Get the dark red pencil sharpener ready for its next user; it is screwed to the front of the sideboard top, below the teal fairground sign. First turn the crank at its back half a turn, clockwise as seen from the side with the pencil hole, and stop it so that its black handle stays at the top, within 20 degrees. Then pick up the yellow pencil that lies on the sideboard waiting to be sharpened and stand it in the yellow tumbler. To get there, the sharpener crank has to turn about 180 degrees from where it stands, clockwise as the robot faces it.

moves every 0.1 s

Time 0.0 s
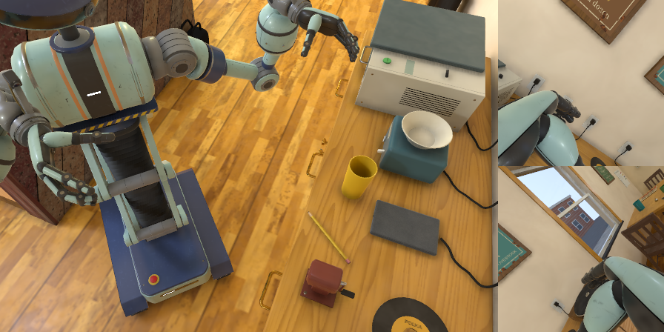C555 R434622338599515494494499400096t515488623i521606624m504606625r487607622e336657323 L546628424499526403400505502096t515512623i521394624m504394625r487393622e510698489

R499499502 L499500502
R499497502 L500497502
R500490502e496499501 L500491502e502489500
R500482502e496490501 L499482502e501481500
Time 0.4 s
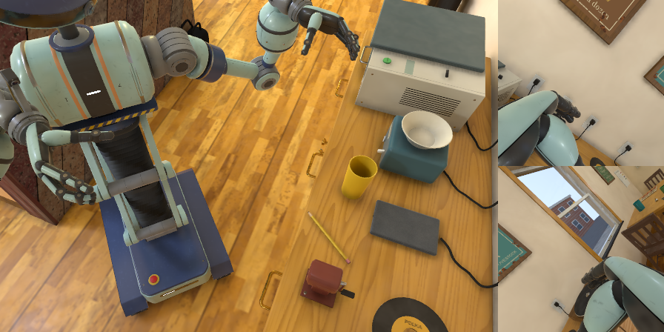C555 R434620338599515494494499400096t515488623i521606624m504606625r487607622e336656323 L546626424499526403400504502096t515512623i521394624m504394625r487393622e511697489

R499475502e496483501 L499475502e502474500
R499472502e497481501 L499472502e505471500
R499474502e497483501 L499474502e504473500
R500477502e497485501 L500477502e502475501
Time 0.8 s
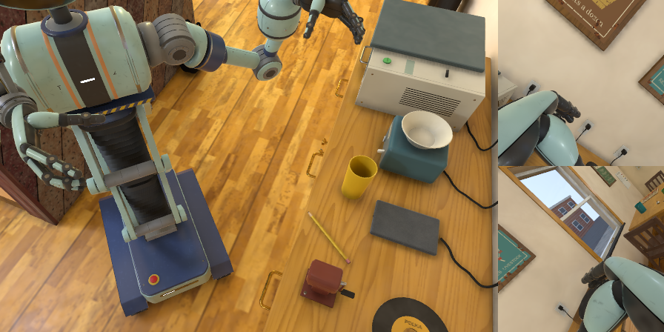C555 R433609338599515494494499400096t515488623i521606624m504606625r487607622e336645322 L546615424499526403400505502096t515512623i521394624m504394625r487393622e512686489

R500478502e496486501 L500478502e501477501
R500478503e496486501 L499479502e501477500
R500478503e496486501 L499478502e501477500
R500480503e496488501 L499480502e500478500
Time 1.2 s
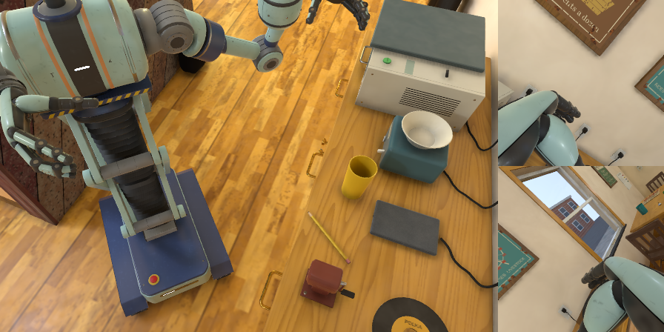C555 R434600338599515494494499400096t515488623i521606624m504606625r487607622e336636322 L546606424499526403400505502096t515512623i521394624m504394625r487393622e512677489

R499484502e494491502 L500485502e497482500
L500493502
hold
hold
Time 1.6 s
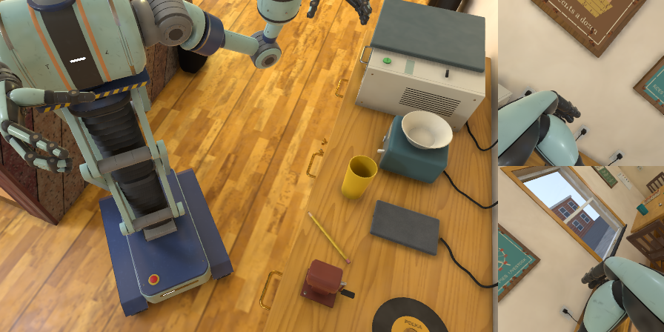C555 R433598338599515494494499400096t515488623i521606624m504606625r487607622e335632323 L546604424500526403400505502096t515512623i521394624m504394625r487393622e510674489

hold
hold
L501502492501502498500t500499500i500501500m500501500r500502500
L502508481502503496500t500496501i500504501m500505500r500505500
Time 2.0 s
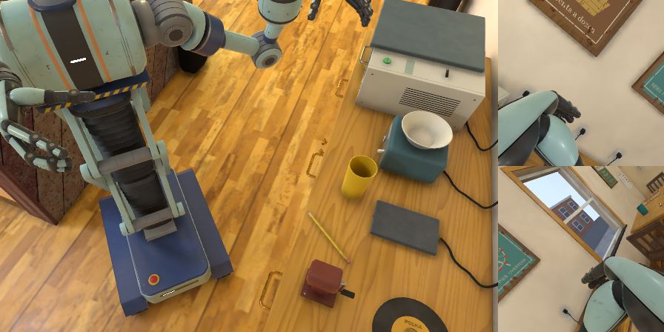C555 R433597338599515494494499400096t515488623i521606624m504606625r487607622e336632323 L546605421498527404400507504096t515511623i521395625m504394625r487394622e510674489

R500498502 L504514470503505494500t500492501i500508501m500508500r500508500
L505518462504507493500t500490501i500510501m500510500r500510500
L507521456505508492500t500489500i500510500m500511500r500510500
L507523454505509490500t500489500i500510500m500511500r500511500
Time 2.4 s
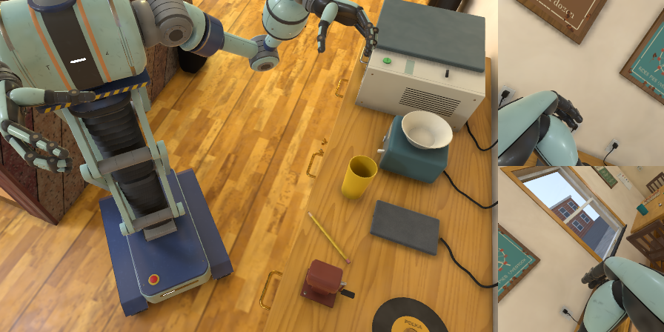C555 R434597338599515494494499400096t515488623i521606624m504606625r487607622e336632323 L549613404492534406403517515076t515499624i521408625m504407625r488407622e509676487

L507524453505509490500t500489500i500510500m500511500r500511500
L507524452506509490500t500489500i500511500m500511500r500511500e511488496
L507524452506510489500t500489500i500511500m500511500r500511500e515483495
L506525453506510489500t500489500i500511500m500511500r500511500
